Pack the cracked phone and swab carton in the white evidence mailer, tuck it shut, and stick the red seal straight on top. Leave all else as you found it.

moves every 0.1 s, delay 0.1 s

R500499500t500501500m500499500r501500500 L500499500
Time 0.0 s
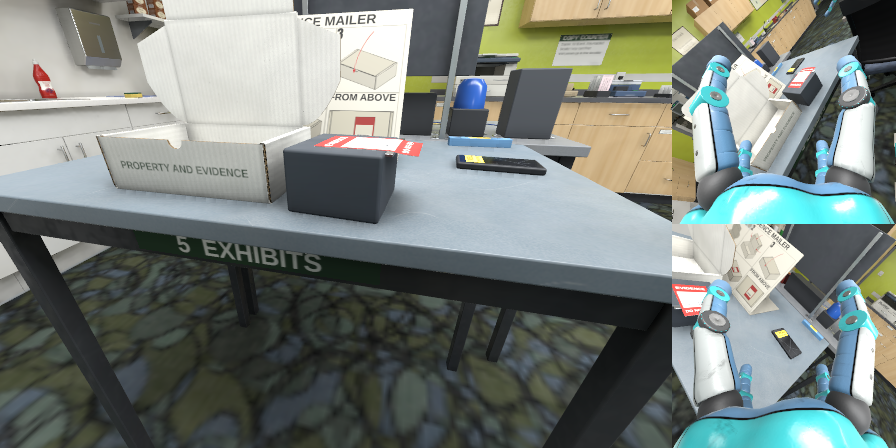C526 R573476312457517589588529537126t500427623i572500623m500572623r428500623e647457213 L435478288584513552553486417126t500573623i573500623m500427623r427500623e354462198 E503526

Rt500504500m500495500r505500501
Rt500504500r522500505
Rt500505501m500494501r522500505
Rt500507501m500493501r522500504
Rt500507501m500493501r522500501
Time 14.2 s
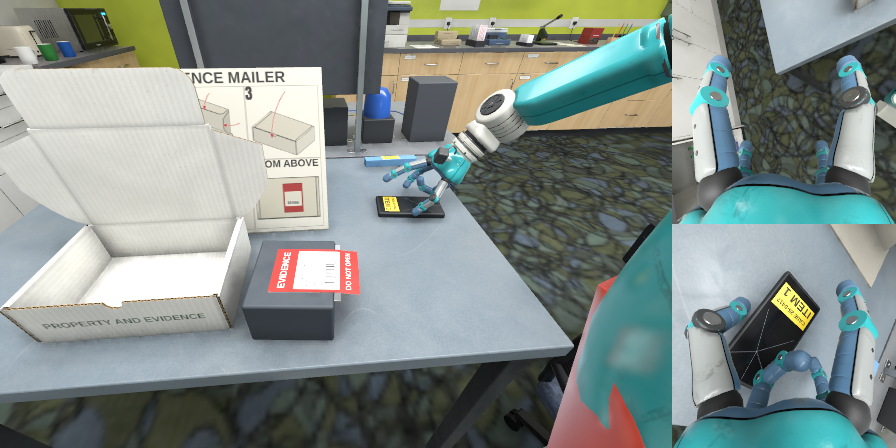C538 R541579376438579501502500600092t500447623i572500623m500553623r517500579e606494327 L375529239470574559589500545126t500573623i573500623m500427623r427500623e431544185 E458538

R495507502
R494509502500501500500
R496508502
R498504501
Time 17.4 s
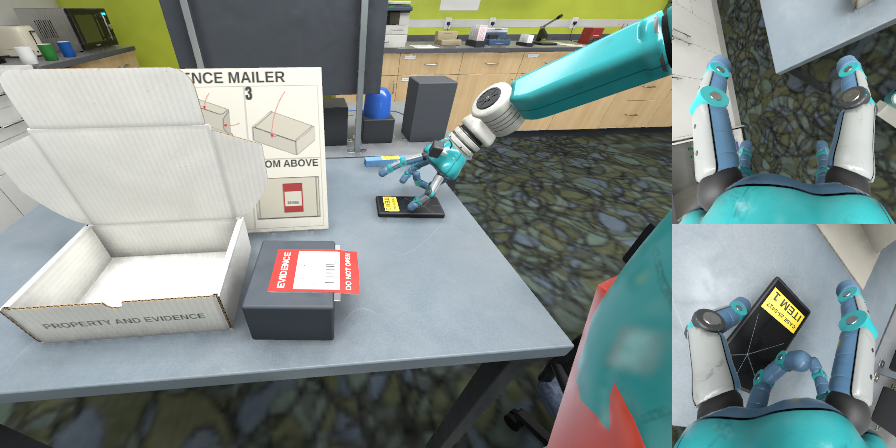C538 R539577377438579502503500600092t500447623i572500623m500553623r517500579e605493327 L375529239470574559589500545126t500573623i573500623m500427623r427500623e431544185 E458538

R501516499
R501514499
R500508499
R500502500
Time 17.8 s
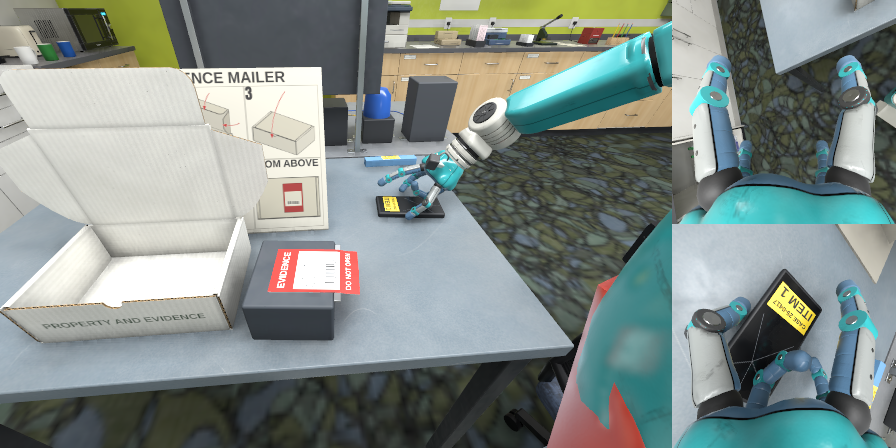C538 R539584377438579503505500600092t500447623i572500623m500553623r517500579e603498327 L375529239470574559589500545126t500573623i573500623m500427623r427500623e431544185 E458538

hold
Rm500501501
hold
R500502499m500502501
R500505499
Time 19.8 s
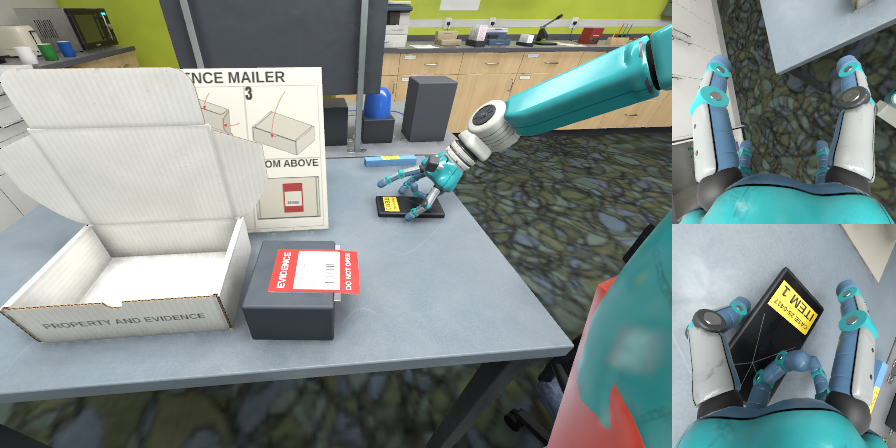C538 R539584377438579503506500600092t500447624i572500623m500552624r517500579e603498327 L375529239470574559589500545126t500573623i573500623m500427623r427500623e431544185 E458538

R501486500m500501498
R501483500m500502500
R500485499
R500491500
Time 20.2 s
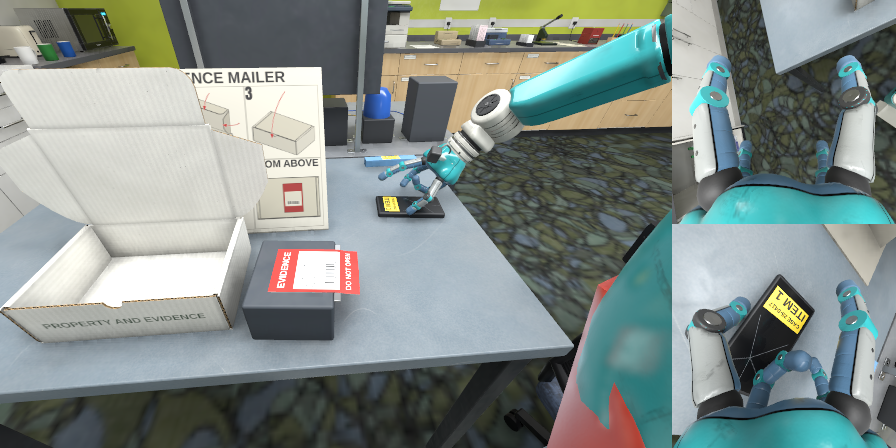C538 R539579377438579503506500600092t500447624i572500623m500553623r517500579e605495327 L375529239470574559589500545126t500573623i573500623m500427623r427500623e431544185 E458538

R500496500
hold
hold
R501506500500499500500
R501513500500497500500
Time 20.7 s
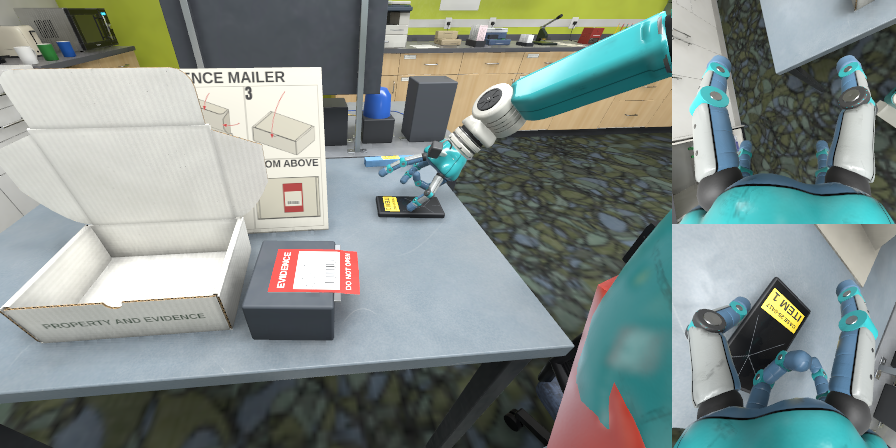C538 R539577377438579503505500600093t500447624i572500623m500553623r517500579e606493327 L375529239470574559589500545126t500573623i573500623m500427623r427500623e431544185 E458538

R501515499
R501512499
R501507499
hold
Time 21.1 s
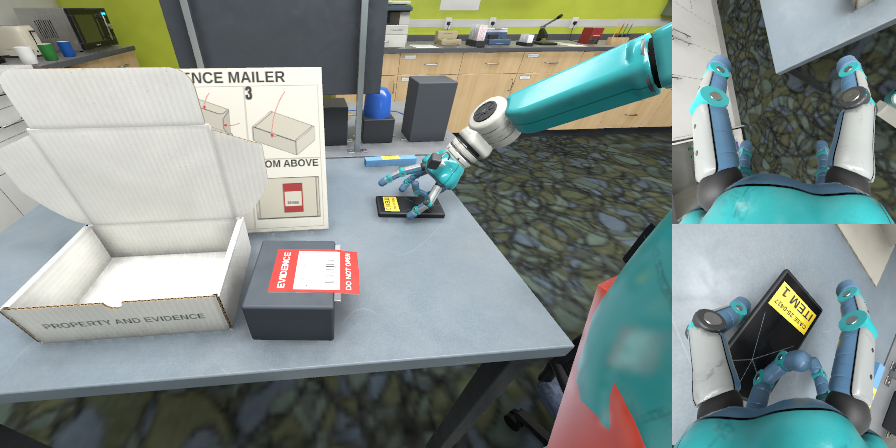C538 R539583377438579501503500600093t500447624i572500623m500553623r517500579e603498326 L375529239470575559589500545126t500573623i573500623m500427623r427500623e431544184 E458538

hold
hold
R500500500
R500503500
R500499500
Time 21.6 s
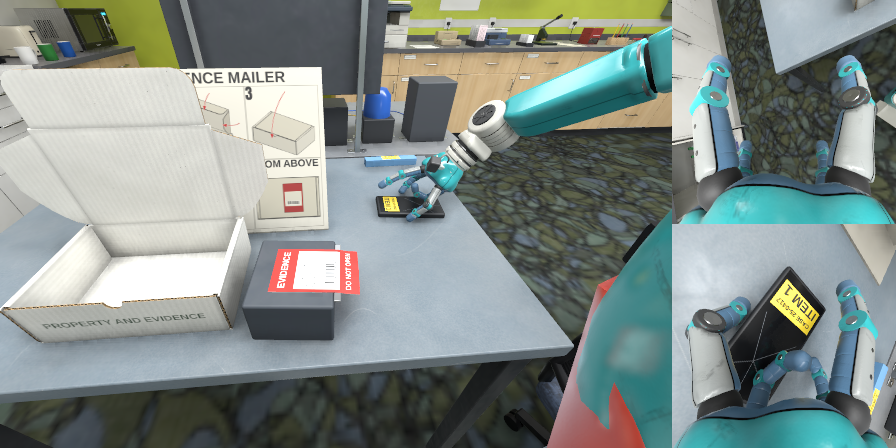C538 R539584377438579502503500600092t500447624i572500623m500553623r517500579e603499326 L375529239470574559589500545126t500573623i573500623m500427623r427500623e431544185 E458538

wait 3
R501499499
hold
Rm500499500
hold
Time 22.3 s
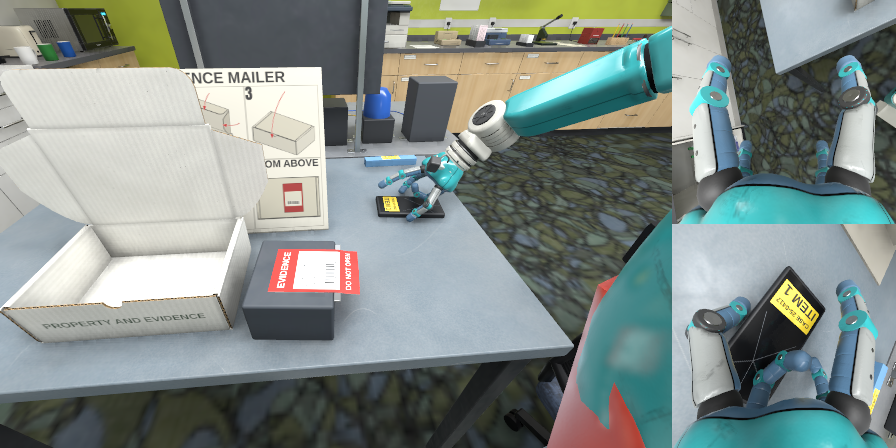C538 R539584377438579502503500600093t500447624i572500623m500553623r517500579e603499326 L375529239470574559589500545126t500573623i573500623m500427623r427500623e431544185 E458538

R500498499
Rm500498500
R500498500m500499500
hold
Rm500501500
hold
R500494499
R500488499
R501484500
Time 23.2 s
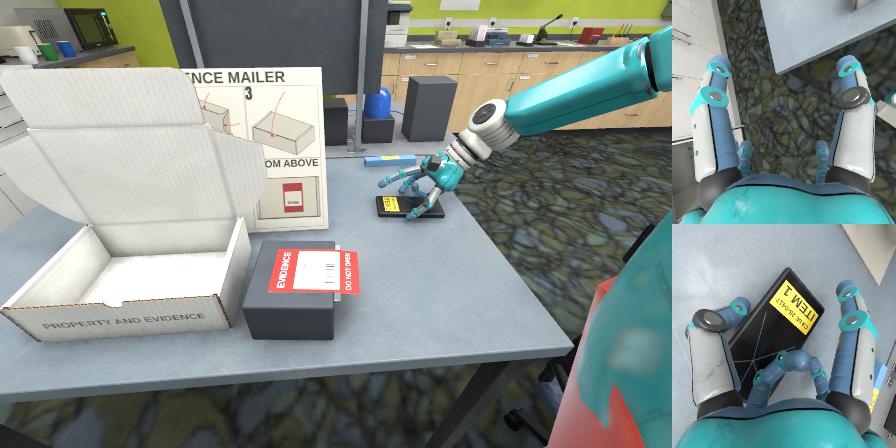C538 R539584377438579501503500600092t500447624i572500623m500553623r517500579e603498326 L375529239470574559589500545126t500573623i573500623m500427623r427500623e431544185 E458538

R501484500
R501488500
hold
R500498499
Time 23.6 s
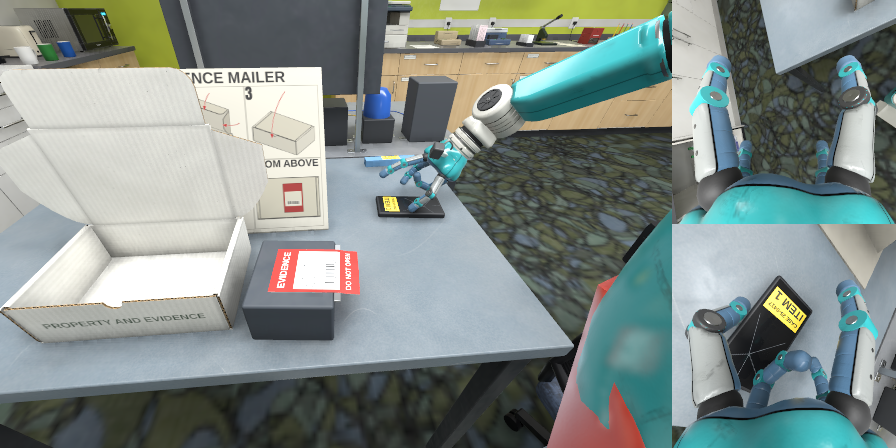C538 R539577377438579502503500600092t500447624i572500623m500553623r517500579e606494327 L375529239470574559589500545126t500573623i573500623m500427623r427500623e431544185 E458538

hold
hold
R500504500
R499511500501502500500
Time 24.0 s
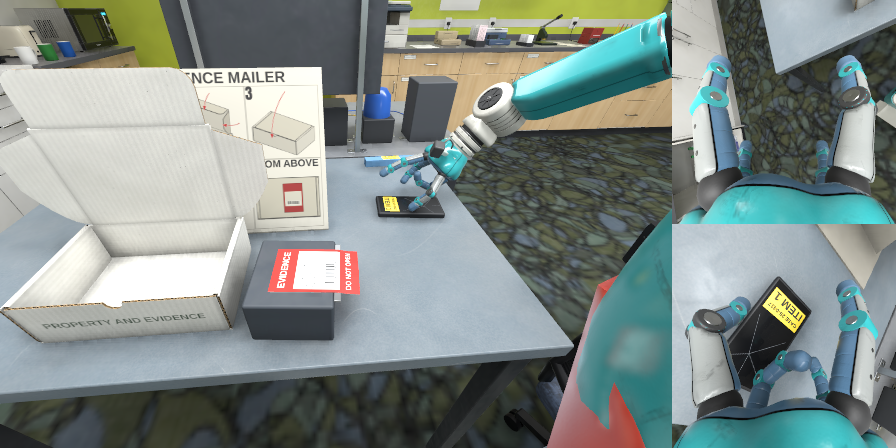C538 R539577377438579502503500600092t500447624i572500623m500553623r517500579e606494327 L375529239470574559589500545126t500573623i573500623m500427623r427500623e431544185 E458538

R499515499
R500515499
R499511499500501500500
hold
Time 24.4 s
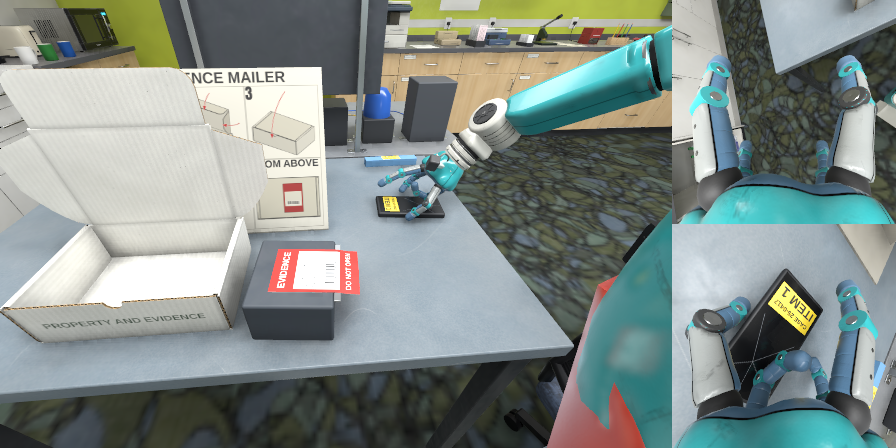C538 R539584377438579503505500600092t500447624i572500623m500553623r517500579e604498326 L375529239470574559589500545126t500573623i573500623m500427623r427500623e431544185 E458538

hold
Rt500500499
R501500500
R501501500
R501504500
R501506499
R501499499t500501501m500502500
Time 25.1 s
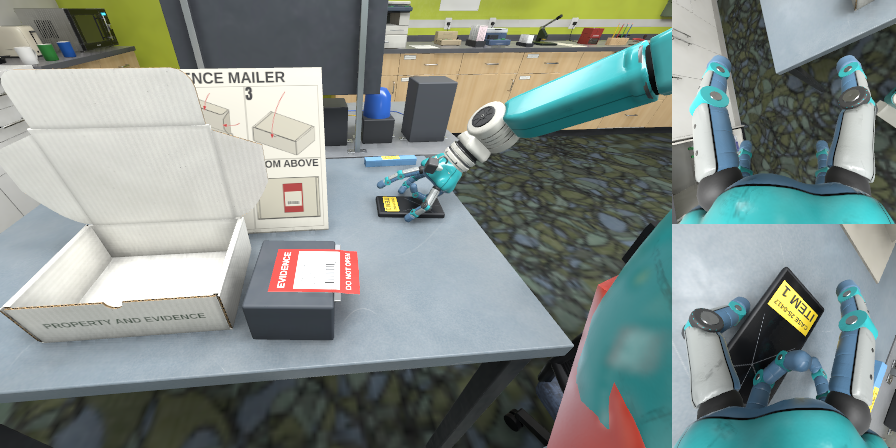C538 R539584377438578504505499600092t500447622i572500623m500552623r517500579e603500326 L375529239470574559589500545126t500573623i573500623m500427623r427500623e431544185 E458538

Rt500501502
Rm500502501
hold
Rt500501500m500500501
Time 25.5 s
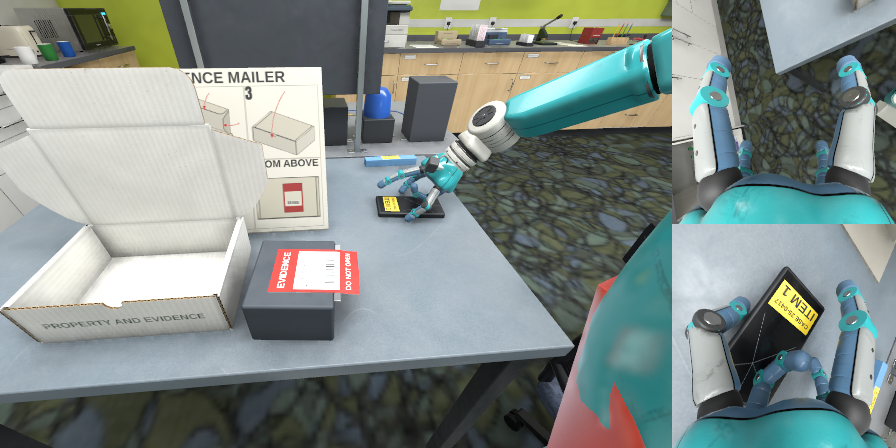C538 R539584377438579504505500600094t500447624i572500623m500554623r517500579e604499326 L375529239470574559589500545126t500573623i573500623m500427623r427500623e431544185 E458538

Rt500500499m500498500
Rt500498498m500496499
R500499499t500497498m500495498
R500498499t500499499m500495498
Rm500496499
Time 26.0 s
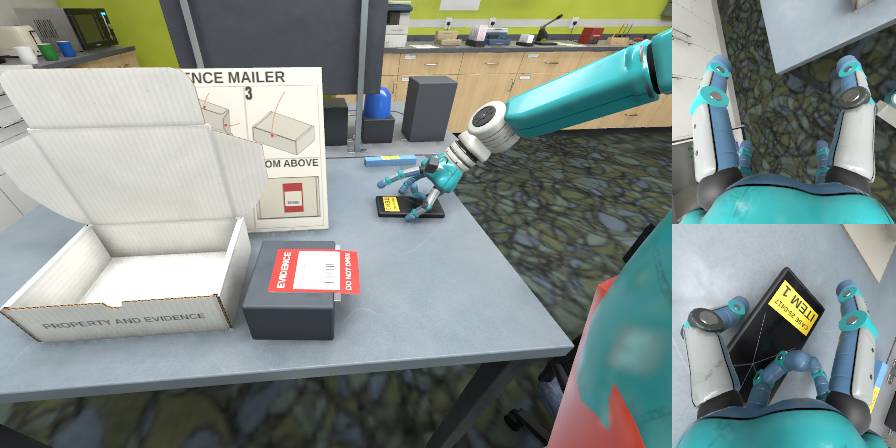C538 R539584377438579504505499600093t500446622i572500623m500552623r517500579e604499326 L375529239470574559589500545126t500573623i573500623m500427623r427500623e431544185 E458538

Rt500502501m500501500
Rm500503501
hold
R500497500m500502501
R500492499m500501501
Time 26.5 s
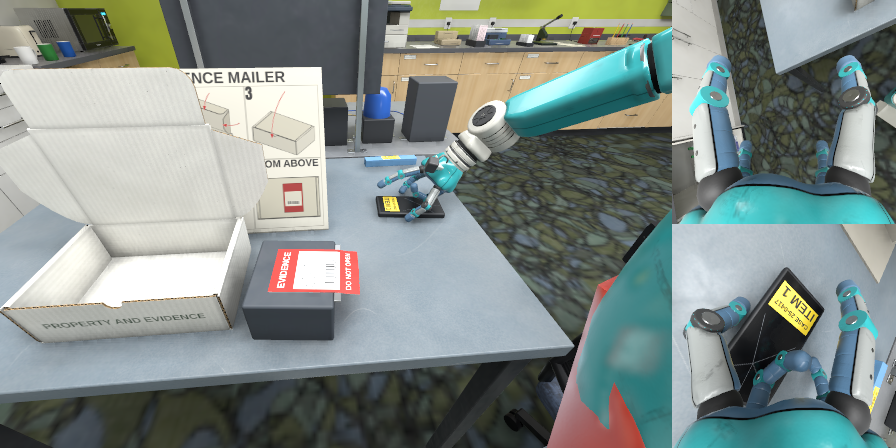C538 R539584377438579504505500600092t500447623i572500623m500552623r517500579e604499326 L375528239470574559589500545126t500573623i573500623m500427623r427500623e431544185 E458538

R500486499
R501484500
R501485500
R500491499
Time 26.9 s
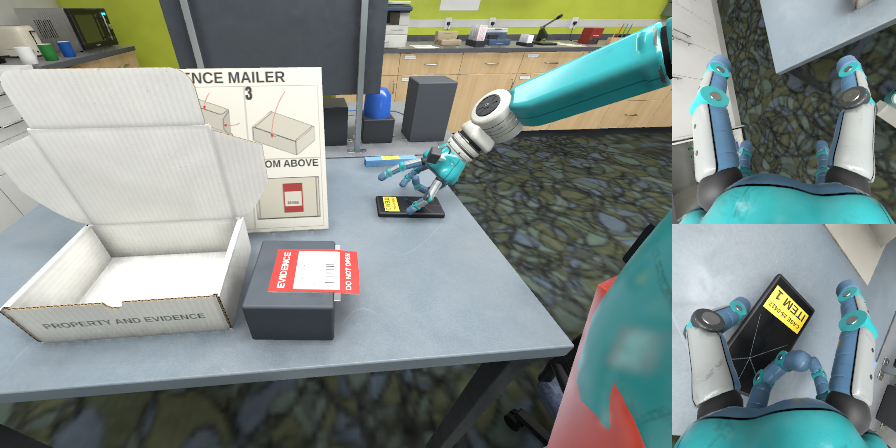C538 R539579377439579504505499600092t500447623i572500623m500553623r517500579e605495326 L375529239470574559589500545126t500573623i573500623m500427623r427500623e431544185 E458538

hold
hold
R500500500
R501505500500499500500
R501511500500497500500
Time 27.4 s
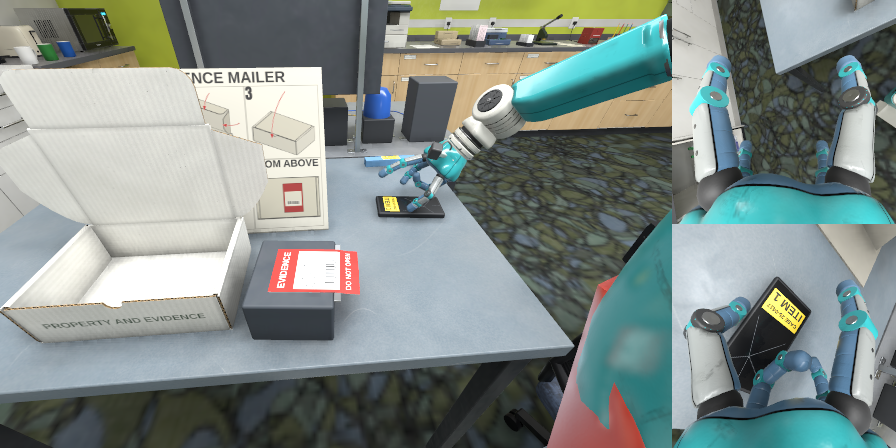C538 R539578377439579504505500600092t500447623i572500623m500553623r517500579e606494326 L375529239470574559589500545126t500573623i573500623m500427623r427500623e431544185 E458538

R501514500
R501514500
R501508500
hold
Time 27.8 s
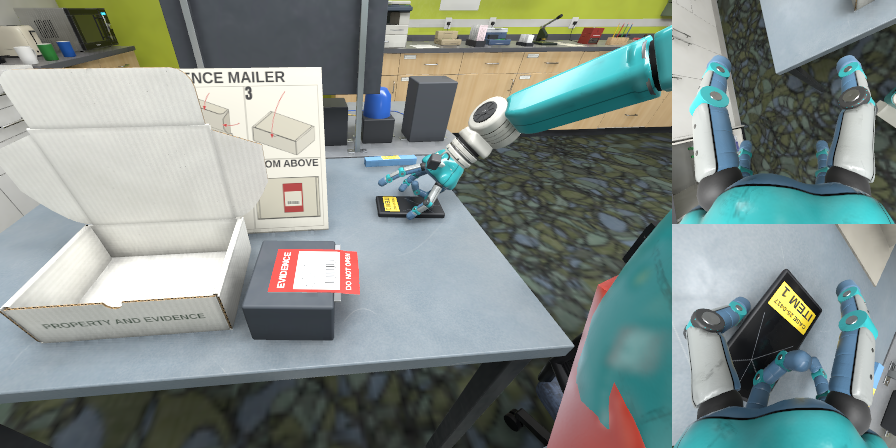C538 R539583377438579502503500600092t500447623i572500623m500553623r517500579e604499326 L375529239470575559589500545126t500573623i573500623m500427623r427500623e431544184 E458538

hold
Rm500501499
hold
R500502500
R500504500
R500499499m500501501
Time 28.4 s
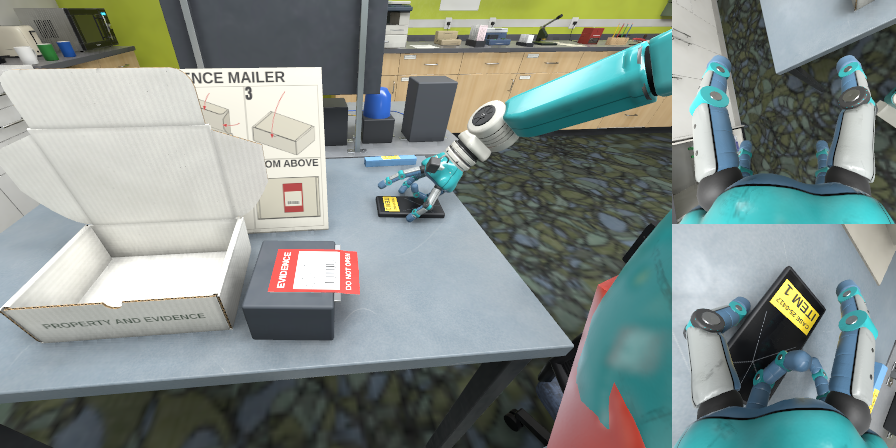C538 R539584377438579502503499600093t500447623i572500623m500553623r517500579e603500326 L375529239470574559589500545126t500573623i573500623m500427623r427500623e431544185 E458538

Rt500501501
hold
Rm500500501
Rm500499501
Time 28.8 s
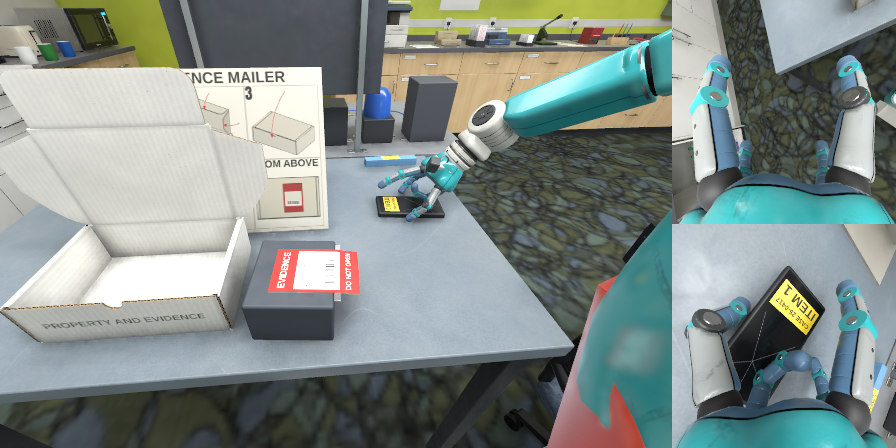C538 R539584377438579502503499600093t500447624i572500623m500554623r517500579e603500326 L375529239470574559589500545126t500573623i573500623m500427623r427500623e431544185 E458538

Rt500500499
Rt500498499m500498500
R500499499t500498498m500498499
R500498499t500499500m500497498
Rt500501501
Rt500501501m500500499
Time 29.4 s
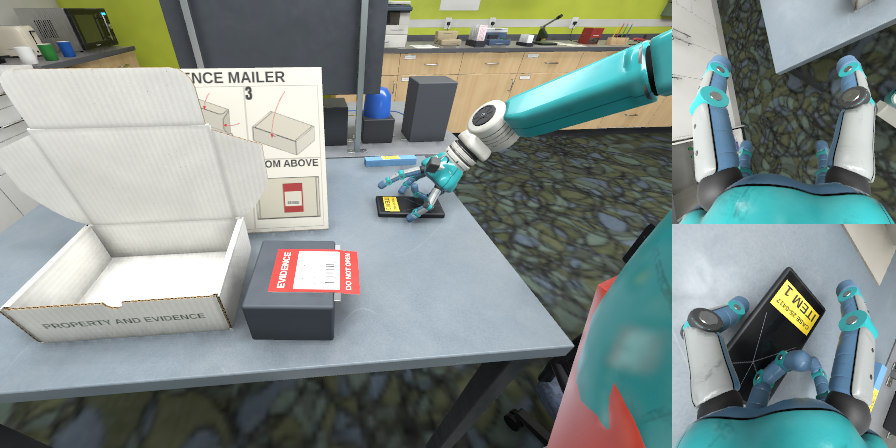C538 R539584377438579502503500600092t500446622i572500623m500551623r517500579e604500326 L375529239470574559589500545126t500573623i573500623m500427623r427500623e431544185 E458538

Rm500502501
hold
R500494499
R500487499
R501483500
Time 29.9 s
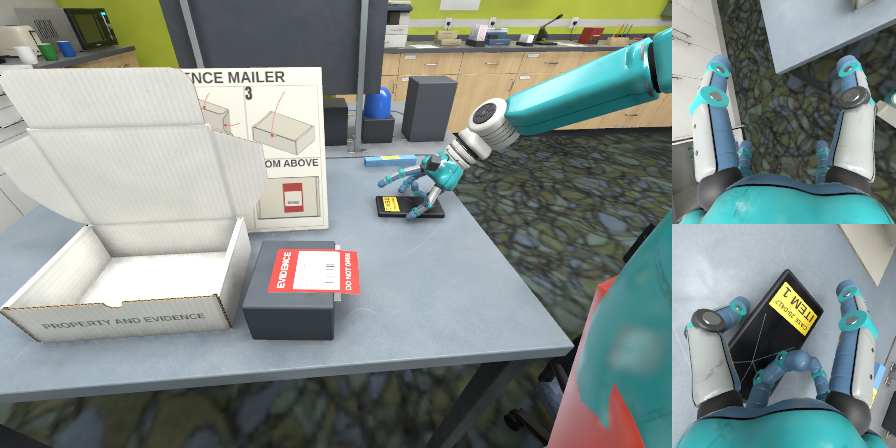C538 R539582377438579502503500600093t500447623i572500623m500553623r517500579e604499326 L375529239470574559589500545126t500573623i573500623m500427623r427500623e431544184 E458538

R500484500
R500489500
hold
hold
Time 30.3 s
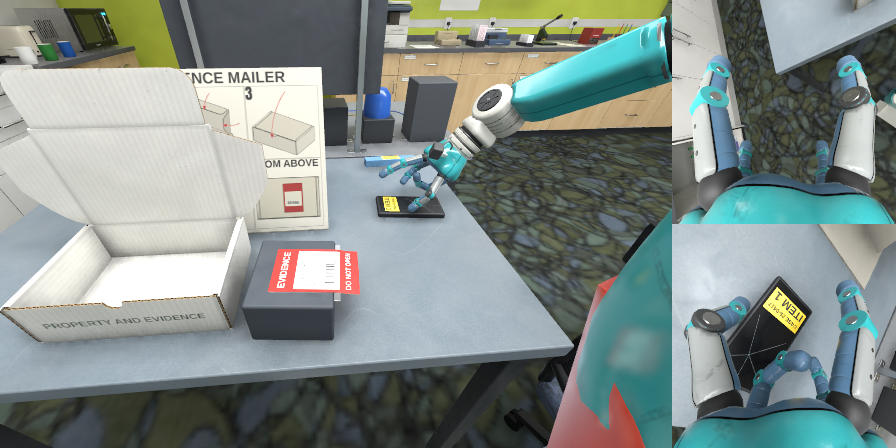C538 R539577377439579502503500600093t500447623i572500623m500553623r517500579e606495326 L375529239470574559589500545126t500573623i573500623m500427623r427500623e431544185 E458538

hold
R504504497
R508508494
R507509495500499500500
R504508497
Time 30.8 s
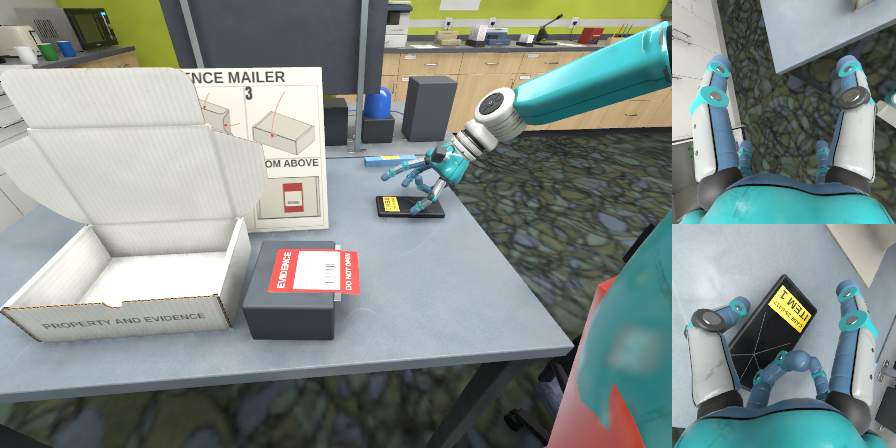C538 R541579376438579502503500600093t500447623i572500623m500553623r517500579e607496325 L375529239470575559589500545126t500573623i573500623m500427623r427500623e431544185 E458538

R501508499
R500508499
hold
hold
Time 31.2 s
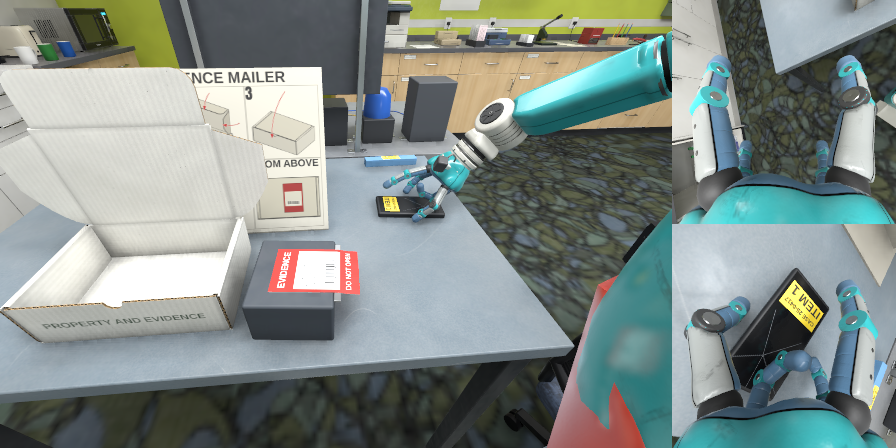C538 R541583375438579501502500600093t500447623i572500623m500553623r517500579e606499324 L375529239470574559589500545126t500573623i573500623m500427623r427500623e431544185 E458538

hold
Rt500514500m500482500
hold
Rt500511500m500483500
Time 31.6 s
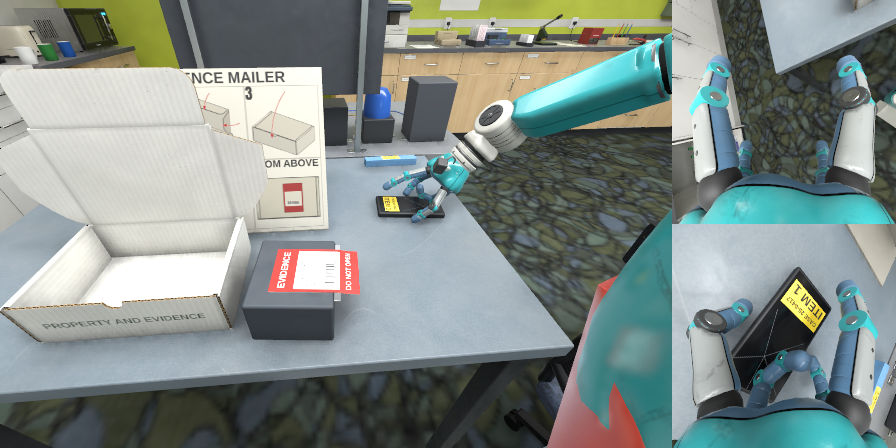C538 R541584375438579501502500600087t500449623i572500623m500550623r517500579e606499324 L375529239470574559589500545126t500573623i573500623m500427623r427500623e431544185 E458538

hold
Rt500504499m500490499
Rt500507499m500486498
Rt500509498m500483496
Rt500511498m500480495
Rt500513497
Rt500515497
hold
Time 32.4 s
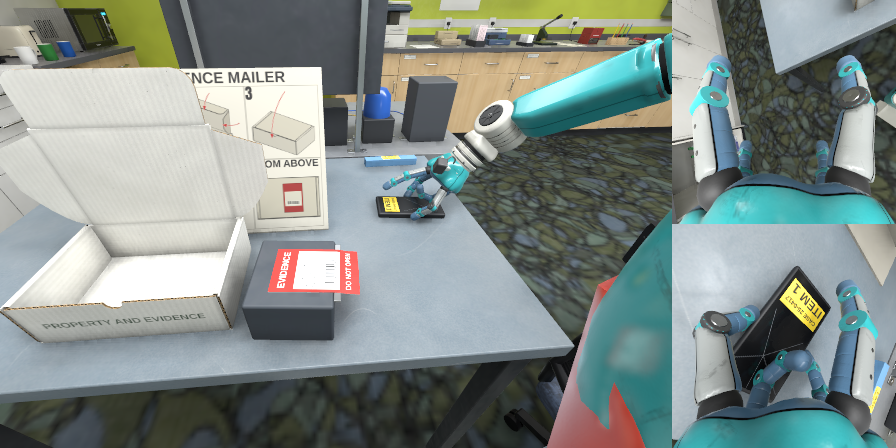C538 R541584375438579502502500600065t500458623i572500623m500536624r517500579e606499324 L375529239470574559589500545126t500573623i573500623m500427623r427500623e431544185 E458538

hold
R501487500
R499475499
R493464493
R484460483
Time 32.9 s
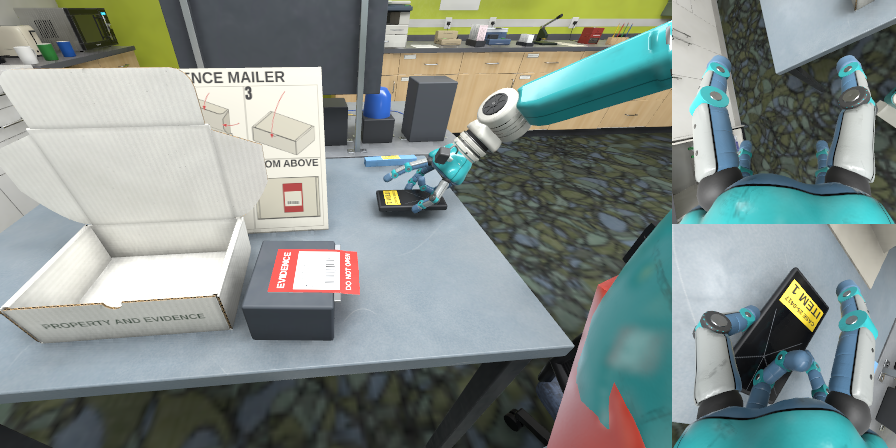C538 R541577374439579502502500600065t500458623i572500623m500536624r517500579e607495325 L375528239470575559589500545126t500573623i573500623m500427623r427500623e431544184 E458538

R471467470500499501500e505466505
R460477459500498501500
R455481454
R454482453500498500500
